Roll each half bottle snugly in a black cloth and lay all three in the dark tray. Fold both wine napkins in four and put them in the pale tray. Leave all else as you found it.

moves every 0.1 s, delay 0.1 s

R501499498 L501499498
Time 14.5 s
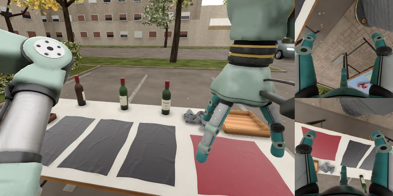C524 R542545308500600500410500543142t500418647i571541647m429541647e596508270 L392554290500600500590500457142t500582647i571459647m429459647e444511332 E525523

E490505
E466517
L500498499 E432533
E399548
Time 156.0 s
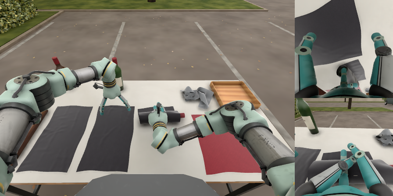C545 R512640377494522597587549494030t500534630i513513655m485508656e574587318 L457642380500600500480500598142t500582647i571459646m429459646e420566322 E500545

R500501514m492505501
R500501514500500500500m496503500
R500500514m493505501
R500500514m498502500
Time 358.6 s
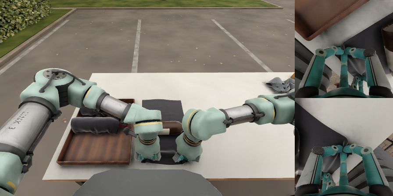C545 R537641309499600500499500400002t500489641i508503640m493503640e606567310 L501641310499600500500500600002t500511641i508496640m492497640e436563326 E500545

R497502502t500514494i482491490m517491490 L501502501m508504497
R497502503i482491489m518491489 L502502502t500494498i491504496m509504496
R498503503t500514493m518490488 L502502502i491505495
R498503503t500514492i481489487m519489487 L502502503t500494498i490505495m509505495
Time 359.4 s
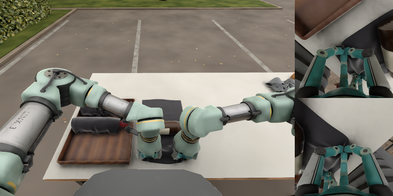C545 R536640311499600500499500400001t500491642i507504642m493504642e605567311 L503640312499600500500500600001t500510642i507496642m493496641e437563327 E500545

Rt500514492
Li489506494
Lm510506494
Li489507494
hold
Lt500492497
hold
Lt500492496
Li488507493m511507494
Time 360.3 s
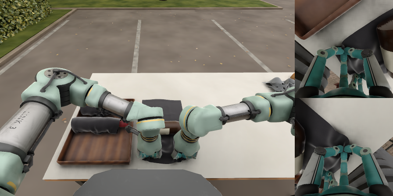C545 R536640311499600500499500400001t500491643i507504642m493504642e605567311 L503640312499600500500500600001t500509644i507496643m494496643e437563327 E500545

Lt500492496
Lm511507493
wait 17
Li488508493
hold
hold
hold
Lm512507493
hold
hold
Lt500491495
hold
hold
hold
hold
hold
hold
hold
hold
hold
hold
hold
hold
R500500500 L499501500
R500498501 L499499500
R499495502499500499500i480489486 L500496501499500500500
R499491503t500515491 L500492502498500499500
R499487503498500500500i480489485m520489485 L500488503t500490495i487507492
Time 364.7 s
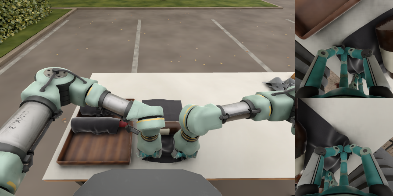C545 R536639311500600499499499400001t500490643i507504642m493504642e604565311 L503639312500600499500501600000t500510644i507496643m494497643e437562326 E500545

R499485504498500500500t500516491 L500485503498500499500
R499484505498500500500 L500484504498500500500
R499484506498500500500 L500484505498500500500
R499484507498500500500m520488485 L500485506498500500500i487508492m512507492
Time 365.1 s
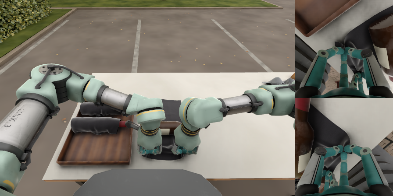C545 R536634314500600497499497400001t500490643i507504642m493504642e604561312 L503634314500600497500503600000t500510644i506496643m494497643e436559326 E500545

R499485507498500499500 L500486506497501500500
R499486507497500499500 L500485507497500500500
R499486507 L499485507497500500500t500489494
R499486508497500500500 L499485508497500500500
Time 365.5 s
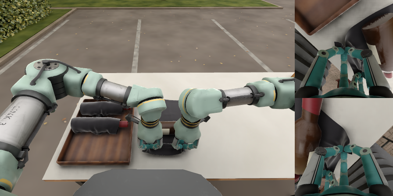C545 R536629316500600493499493400001t500490643i507504643m493504642e604556312 L504629317500600493501507600000t500510644i506496644m494497643e435556326 E500545

R499485509497499500500 L499486508497500500500
R499486510497500500500 L500486510497500500500
R499486511497500500500 L499487511
R499488511497500500500 L499488511497500500500
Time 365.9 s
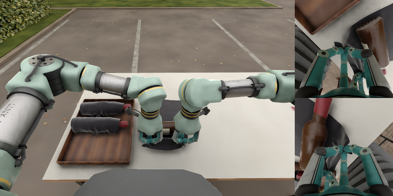C545 R536624320500599489499489401001t500490643i507504643m493504642e603553313 L504624320500599489501511599000t500510644i506496644m494497643e435552326 E500545

R499489511497500500500 L499489511497500500500
R499490512497500500500 L500491512497500500500
R500492512497500500500 L500492513497500500500
R500493513497500500500 L500493514497500499500
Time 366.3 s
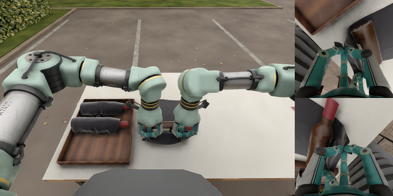C545 R536621325500599485499485401001t500490643i507504643m493504642e602550313 L504621325500599485501515599000t500510644i506496644m494497643e435550326 E500545

R500494514497500500500 L499494514497500499500
R499494516497500500500 L499495515497500500500
R499496516496500500500 L499496515496500500500
R499498515496500500500 L499498515496500500500
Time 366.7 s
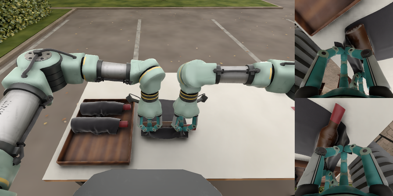C545 R536619330500598481500481402001t500490643i507504643m493504642e600550315 L504619330500598481501519598000t500510644i506496644m494497643e436549326 E500545

R499500515496500500500 L499500515496500500500
R499502515496500499500 L499502515496500500500
R499503514495500499500 L499503514495500500500
R500505514494500500500 L499505514494500500500
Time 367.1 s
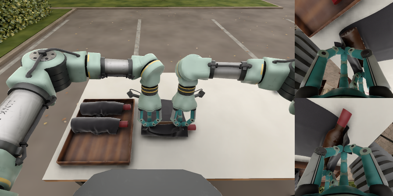C545 R536620336500597475499475403001t500490643i507504643m493504642e596551317 L504620336500597475501525597000t500510644i506496644m494497643e438550326 E500545

R500506514494500500500 L499507514494500500500
R499506513494500500500 L500507513494500500500
R499505513495500500500 L500505513495500500500
R499503513496500500500 L499502514496500500500
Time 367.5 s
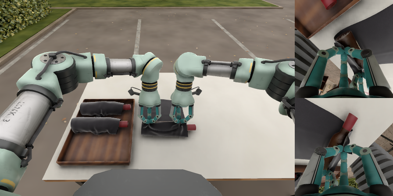C545 R536623341500594467500467406001t500490643i507504643m493504642e591553319 L504623341500594467501533594000t500510644i506496644m495497643e443552327 E500545

R500501514497500500500 L499500514497500500500
R500499515498500500500 L499500515498500500500
R500499515498500500500 L500500515498500500500
R499500515 L500501515
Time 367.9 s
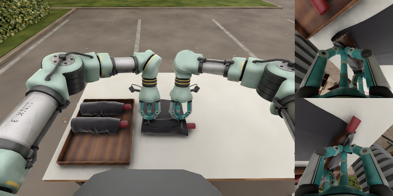C545 R536623347500593464500464407001t500490643i507504643m493504642e587554320 L504623347500593464501536593000t500510644i506496644m495497643e448553327 E500545

R499502514 L499502514499500500500
R499505513i479488485 L499504512
R499507511502500499500 L499506510502500500500
R499508509504500499500 L499508508504500500500
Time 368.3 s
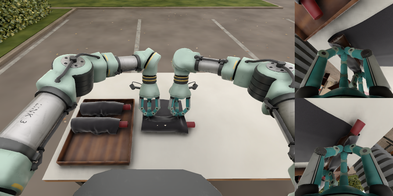C545 R536625352500593463500463407001t500490644i507504643m493504643e582556322 L504625352500593463501537593000t500510644i506496644m495497643e453554326 E500545

R499507506505500500500t500517490 L499508506505500500500
R499505503505500500500m521488484 L499506503505500500500
R500504502504500500500 L499504501504500500500
Ri479488484 L499502500
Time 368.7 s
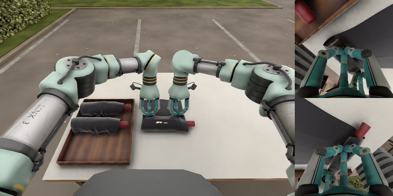C545 R536628354500595469499469405001t500490644i507504643m493504643e583558322 L504628355500595468501532595000t500510644i506496643m495497643e453555326 E500545

hold
hold
hold
R500499498
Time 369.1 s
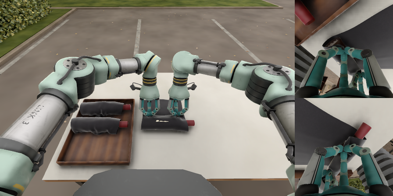C545 R536628355500595469499469405001t500490644i507504643m493504643e583558321 L504628355500595469501531595000t500510644i506496644m495497643e453555326 E500545

hold
L499498497
L498498497
hold
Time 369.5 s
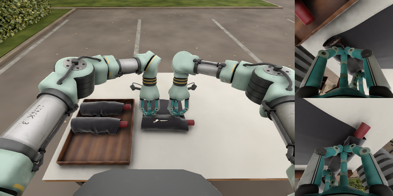C545 R536628355500595469499469405001t500490644i507504643m493504643e583558321 L504628355500595469501531595000t500510644i506496644m495497643e452555326 E500545

hold
hold
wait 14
R499499500 L499499499
L499500500
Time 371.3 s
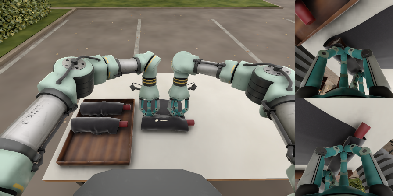C545 R536628355500595469499469405001t500490644i507504643m493504643e583558321 L504628355500595469501531595000t500510644i506496644m495497643e452555326 E500545

R499500502 L499501502
R499501503 L500502503
R500502504 L500502503
R499502503 L500502503
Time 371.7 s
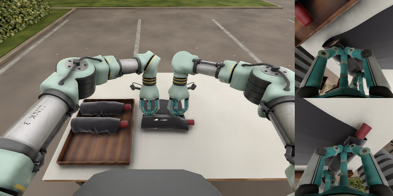C545 R536629356500595469499469405001t500490644i507504643m493504643e582559322 L504629356500595469501531595000t500510644i506496644m495497643e454556326 E500545

R499502503500500500500 L499502503
R499501503 L499502503
R500501503 L499502503
R500500502 L499501502
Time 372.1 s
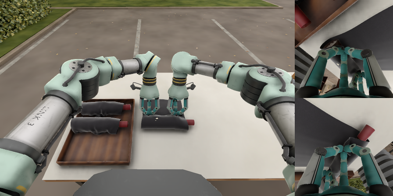C545 R536630358500595469500469405001t500490644i507504643m493504643e580560322 L504630358500595469501531595000t500510644i506495644m495497643e456557326 E500545

R499500501 L499500500
hold
hold
hold
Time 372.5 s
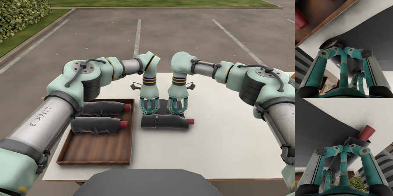C545 R536631358500595469500469405001t500490644i507504643m493504643e580560322 L504631358500595469501531595000t500510644i506495644m495497643e457558326 E500545

R500499499 L499499499
R500499500t500513493i484491489m516491489 Lt500492496i492506494m508504495
Rt500502499i496498498m504498498 L499500500t500501499i501500499m498499500
R499499500t500492502i507505503m492505503 Lt500508502i510496503m490494504
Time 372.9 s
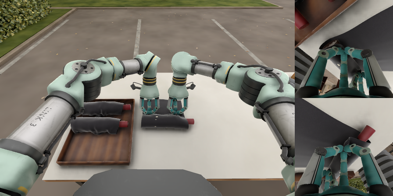C545 R536631359500595469499469405002t500490644i508504643m493504643e579561322 L504631359500595469501531595000t500510644i506495643m494497643e457558326 E500545

R499499500t500490503i510506504m490506504 L498499500t500510502i512494503m488493504
R499499501t500490503i511507504m488507504 L498499499i512494504
Rt500495501i506504501m492504502 L498499500
R500499500t500499500i502501500m496503501 Li503498501
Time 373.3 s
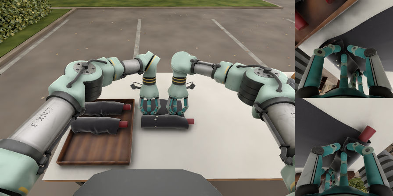C545 R536631359500595469500469405024t500480647i517510647m482510647e579561322 L504631360500595469501531595023t500520646i518490647m483491647e458558326 E500545

R500499500m500501500
Rm501499500 L499499498501500500500i499500500
hold
Rm501499500
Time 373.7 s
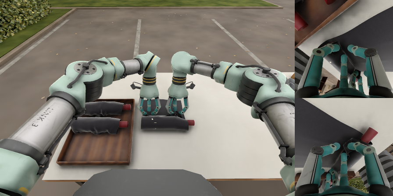C545 R536631360500595469500469405025t500480647i518510646m482510647e578561323 L504631360500595469501531595024t500520646i518489647m483490647e458558326 E500545

hold
hold
R500499501500500501500 L499498501
R500499504 L499498504
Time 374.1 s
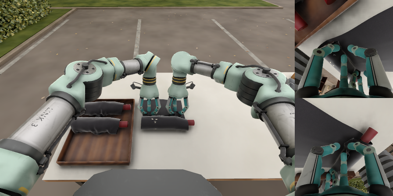C545 R536631360500595469500469405024t500480647i518510646m483510647e578561323 L504631360500595470501530595024t500520646i518490647m483490647e458558326 E500545

R499499507 L499499507
R499498510501500500500 L499498510
R499496511502500500500 L499496511502500500500
R500494512504500500500 L499494511503500500500
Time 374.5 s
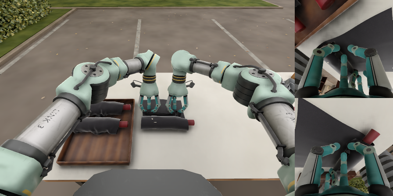C545 R536631364499595470500470405024t500480647i518510646m483510647e575562323 L504631364500595470500530595024t500520646i518490647m482490647e464559325 E500545

R500491512505500500500 L498492510504500500500
R499489511505500500500t500497500i502501500m498502500 L498490509505500500500t500503500i502499500m498498500
R499488508505500499500 L498489506506500500500
R499488505506500499500t500498500m498501500 L498488504506500500500
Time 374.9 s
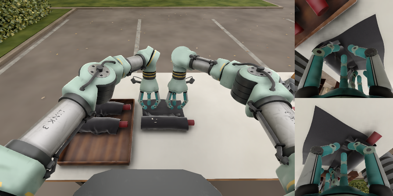C545 R536628368499597475500475403027t500478647i519511646m482511647e574560324 L504628369500597475501525597028t500522646i519489647m481489647e466558324 E500545

R499488503507500500500 L498488502507500500500
R499487502508500500500 L498487501507500500500
R500486502508500500500 L499486500508500500500
R499485501508500500500e509489498 L499485500507500499500
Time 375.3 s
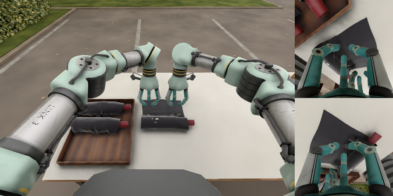C545 R536624370500599484500484401029t500477647i519511647m481511647e578557323 L504624371500599484501516599029t500523646i520489647m481489647e460553326 E500545

R500484501507500500500 L499484500507499500500
R499484500507500500500 L498484500507499500500
R500482500507500500500 L499481499508500500500
R500482500507500500500 L499482498508500499500
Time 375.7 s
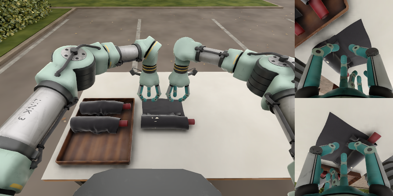C545 R536617371500600493500493400029t500477647i519511647m481511647e583551322 L503617372500600493500507600029t500523646i520489647m481488647e454546326 E500545

R499484499506500500500 L499484498507500500500
R499487499505500500500 L499488498505500500500
hold
L499496499
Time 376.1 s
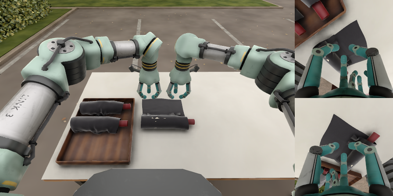C545 R536613372500600500500500400029t500477647i519511647m481511647e585548321 L504613372500600500500500600029t500523646i520489647m481488647e450543326 E500545

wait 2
R499498498 L499499498
hold
R500498498
Rt500503500i500500501
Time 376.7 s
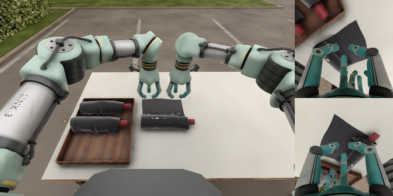C545 R536613372500600500500500400029t500477647i519511647m481511647e585548321 L504613372500600500500500600029t500523646i520489647m481488647e450543326 E500545

Rt500517500i499501504m502499503
Rt500536495i496501506m501499507
Rt500548486i493501507m504497507
Rt500537485m504497505
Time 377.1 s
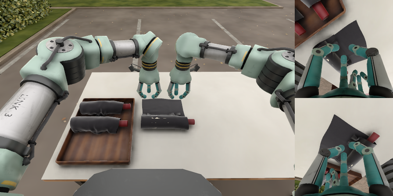C545 R536613372500600500500500400020t500510644i518513653m480511654e586548321 L503613372500600500500500600029t500523646i520489647m481488647e450543326 E500545

hold
Rt500508495m502498501
Rt500505496m502499500
hold
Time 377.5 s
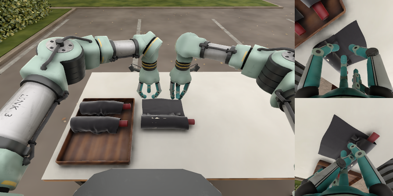C545 R536613372500600500500500400029t500531632i513513655m483509656e586548321 L503613372500600500500500600029t500523646i520489647m481488647e450543326 E500545

R499498498501499499500 Lt500508500i507496500m493496500
R499497496503498499500 L498499499t500514500i513493500m487493500
R500494494505497497500 L497498500t500513500
R501493492507495496500 L496498501
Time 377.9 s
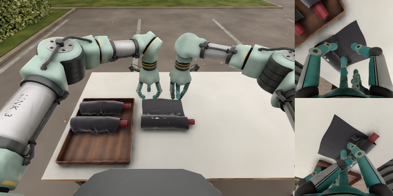C545 R536612371501600503502503400030t500534629i513512655m485508656e587547320 L503613372500600500500500600052t500535647i529483647m471483647e450543326 E500545

R501491490509494494500 L495498502
R500490488512492493500 L495499502
R500489487513491493500 L495499502
R500489486514490492500 L495499502
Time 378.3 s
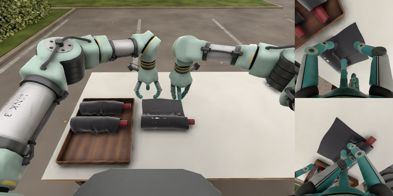C545 R537609368508598517512516402030t500534629i513512655m485508656e591544318 L502613373500600500500500600058t500538646i532482647m468481647e450543326 E500545

R500490486514490492500 L495499503
R499491487514490492500 L496499503
R499493487513490492500 L496499503
R499494488513490492500 L497499502
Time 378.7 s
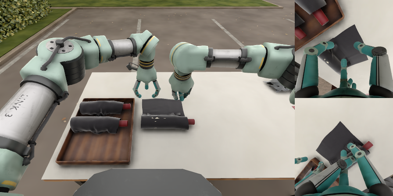C545 R537606364514593535526531409030t500534629i513513655m485508656e593541317 L501613375500600500500500600058t500538646i532482647m468481647e450543326 E500545

R499496488513491492500 L498499502t500508500i507496500m493496500
R499498489514491491500 L499499502t500516500i514491500m486492500
R498499489514490491500 L499499502t500523500i521488500m479488500
R498500488514490492500 L499499502t500526500i523486499m476486499
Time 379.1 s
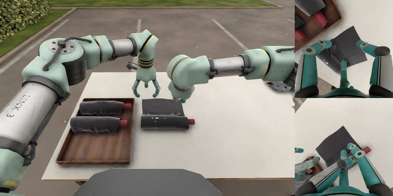C545 R537605361519583553541542419030t500534629i513513655m485508656e593541317 L500613377500600500500500600087t500552647i544474648m456475647e451544326 E500545

R497500488513490492500 L500499502t500527500i524486499m477486500
R496500488513490492500 L501499502t500520500i518490499m483490500
R495500488514490492500 L501499502i512493499m488493499
R495501488514491492500 L500499502
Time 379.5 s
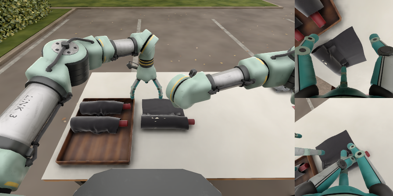C545 R536606357519571568555550433030t500534629i513513655m485508656e592542318 L501613378500600500500500600142t500580647i569460647m431460647e453544326 E500545

R494501489514491492500 L501500501t500502500i502499500
R493500490514490492500 L501500501
R492500491514490492500 L502500501
R492501492513490492500 L502500501
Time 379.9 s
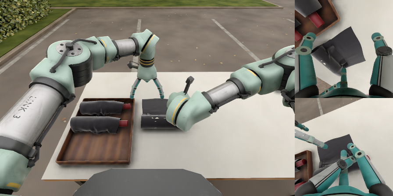C545 R534606355516556582568554450030t500534629i513513655m485508656e588545320 L501613379500600500500500600142t500582647i571459646m429459646e455545326 E500545

R491502493513491492500 L503500501
R490502495514491492500 L503501501
R484504496514491492500 L506502501500501500500
R477508498514490492500 L510504500
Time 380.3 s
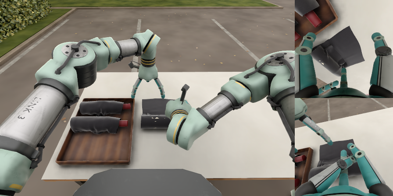C545 R530607353510540591578554468030t500534629i513513655m485508656e582551322 L503614380500600500500500600142t500582647i571459646m429459646e458546326 E500545

R472513500513490492500 L515506500
R471517501513491492500 L519509500
R476518501511493494500e479530502 L520511499
R483517500e488525500 L519511497
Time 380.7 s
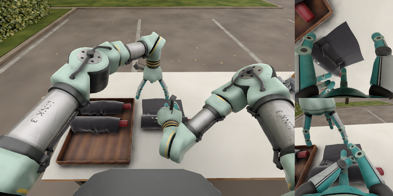C545 R521612355503524597586549485030t500534629i513513655m485508656e573563324 L510618381500600499501501600142t500582647i571459646m429459646e468550324 E500545

R491514499e494519498 L516509496
R495510499e499513498 L513508495
R497506499 L508505496
hold
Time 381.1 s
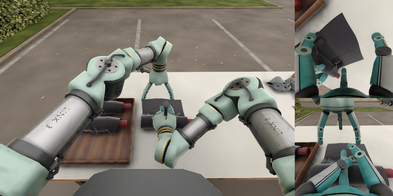C545 R518617355502522598586549488030t500534629i513513655m485508656e572570323 L515621381500600500501500600142t500582647i571459646m429459646e476554322 E500545

L499500497
R499499498
hold
hold
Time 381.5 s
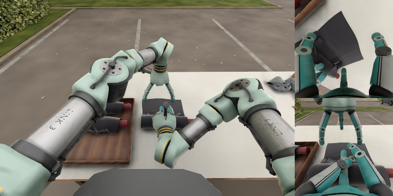C545 R518617355501522597586549488030t500534629i513513655m485508656e572570323 L515622381500600500501500600142t500582647i571459646m429459646e476554322 E500545

hold
hold
L498498496
hold
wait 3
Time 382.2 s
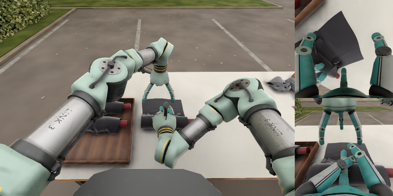C545 R518617355501522597586549488030t500534629i513513655m485508656e572570323 L515622381500600500501500600142t500582647i571459646m429459646e476554322 E500545

R499500498e501501500
Re502503499
R499501498e504506498
R499501499e503503499
R500502499e501502499
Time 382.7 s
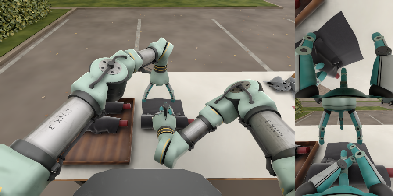C545 R518618355501522597586549488030t500534629i513513655m485508656e574573322 L515622381500600500501500600142t500582647i571459646m429459646e476554322 E500545

R499501499
R499501498
R499501498
R499501498e500501500
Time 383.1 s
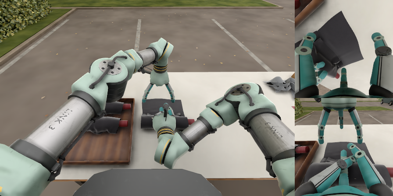C545 R518619355501522597586549488030t500534629i513513655m485508656e574574322 L515622381500600500501500600142t500582647i571459646m429459646e476554322 E500545

R499501499e502503499
R499501498e503506498
R499502498e502504499
R499503498e500501500
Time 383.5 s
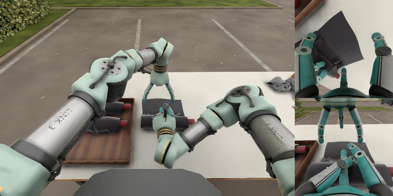C545 R518619355501522597586549488028t500534629i513513655m487507655e575576321 L515622381500600500501500600142t500582647i571459646m429459646e476554322 E500545

R499498499m497501500e498497501
Re498495502
Rm495502501
hold
